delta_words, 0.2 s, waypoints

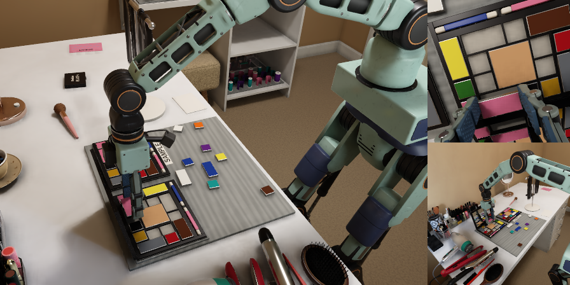R -149 677 659, -1 100 -1, 43 0 -90, 57. Base. Camera 732, 3 61 79, 100 -5 0

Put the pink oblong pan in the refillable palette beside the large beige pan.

R tipaway 0 close 3 B500500500
